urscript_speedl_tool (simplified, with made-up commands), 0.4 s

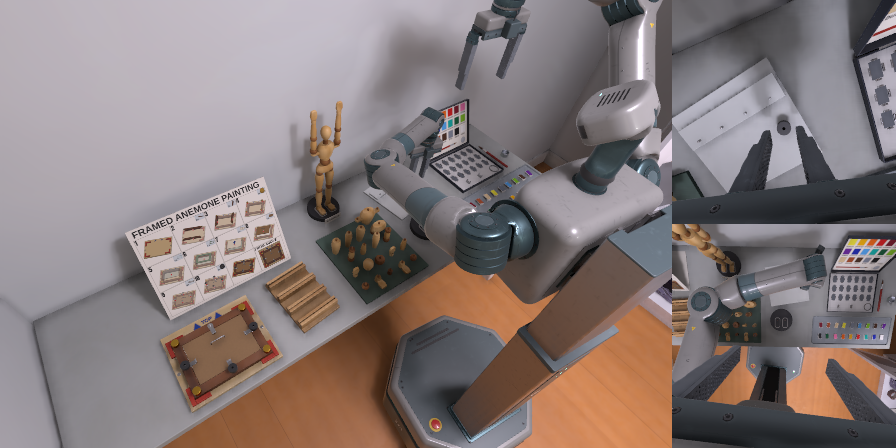R 405 532 967, 0 100 0, 89 0 46, 128. L 368 1064 1170, 0 100 -1, 93 1 37, 36. Base. Camera 1132, 4 76 65, 100 -5 0

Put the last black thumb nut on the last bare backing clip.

right: speedl(in_tool([0.000, -0.001, 0.000, 0.00, 0.00, 0.00]), a=5)
right: rq_move(0)
left: speedl(in_tool([-0.001, -0.001, 0.002, 0.00, 0.00, 0.00]), a=5)
left: rq_move(183)
set_base([0.000, 0.000, 0.000])
